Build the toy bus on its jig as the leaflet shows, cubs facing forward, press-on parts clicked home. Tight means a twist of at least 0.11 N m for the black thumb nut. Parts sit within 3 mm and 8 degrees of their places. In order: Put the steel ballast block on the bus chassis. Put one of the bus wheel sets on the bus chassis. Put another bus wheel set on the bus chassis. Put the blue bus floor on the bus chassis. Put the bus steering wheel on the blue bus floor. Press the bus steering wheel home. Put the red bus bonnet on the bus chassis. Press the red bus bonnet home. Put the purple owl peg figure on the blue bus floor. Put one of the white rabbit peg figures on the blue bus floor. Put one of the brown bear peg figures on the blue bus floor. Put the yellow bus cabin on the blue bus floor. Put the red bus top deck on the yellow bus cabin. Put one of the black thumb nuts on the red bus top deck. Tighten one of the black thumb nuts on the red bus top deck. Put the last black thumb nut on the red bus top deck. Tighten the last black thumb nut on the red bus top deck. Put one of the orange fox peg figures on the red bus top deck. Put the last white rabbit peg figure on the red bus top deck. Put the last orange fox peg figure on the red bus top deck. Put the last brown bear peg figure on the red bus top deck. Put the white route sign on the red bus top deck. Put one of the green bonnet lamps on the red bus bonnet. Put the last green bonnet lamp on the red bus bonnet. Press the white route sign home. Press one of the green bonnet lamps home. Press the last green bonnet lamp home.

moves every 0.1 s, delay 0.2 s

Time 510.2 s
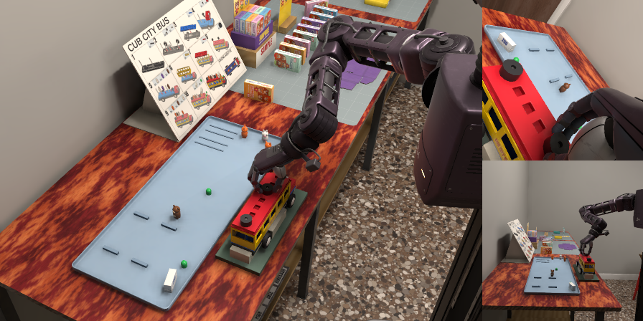C541 R516719473500600500400500508020t513522604i520554605m505555605r491536547l482535543e559660535

Rt500506498i499497499m500497499
Rt500502500i500499500m500499500
Rt500499500i500501500m500501500
Rt500497500i500503500m500503500
Rt500496500i500505500m500505500
hold
Ri500503500r500500502l500500502
Rr500499503l500499503
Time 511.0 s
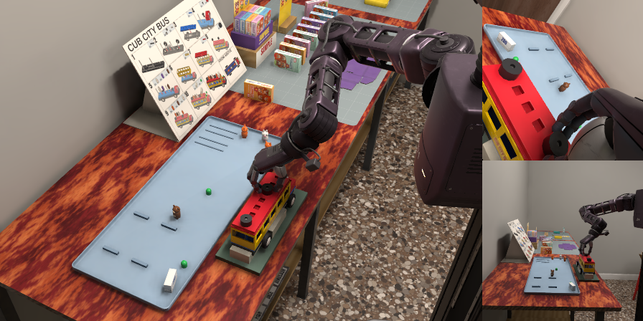C541 R516719473500600500400500508028t513518604i520559605m505559605r491536547l482535543e559660535

R500499498500497500500i500501500m500501500r500498506l501498505
R500499498500479500500
R501499499501459500500r500500503l500500503
R502499500501447500500r500500502l500500501
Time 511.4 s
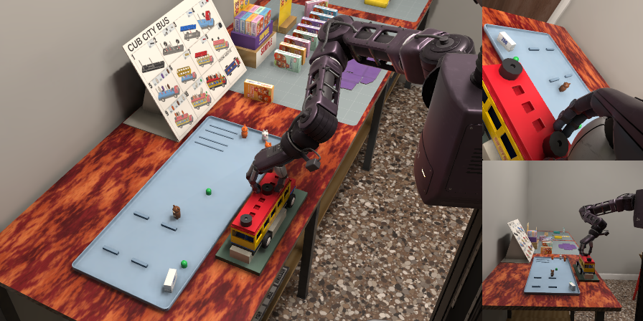C541 R516719473500600500400500504031t513517604i520561605m505561606r491534552l482533547e560659537

R501499499500445500500l500500501e511470512
R500498498499453500500r500500502
R499498499499462500500l501500501
R500499499499470500500
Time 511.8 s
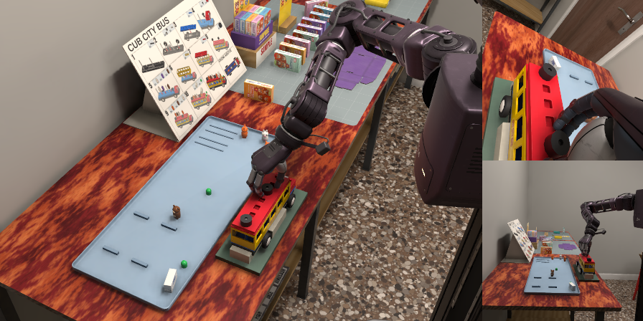C541 R517719473500600501420501440031t513517604i520561605m505561606r491534554l482533549e565649541

R499499500500474501500
R500499499500476500500e489488495
R500500499500476500500
R501500499500473500500
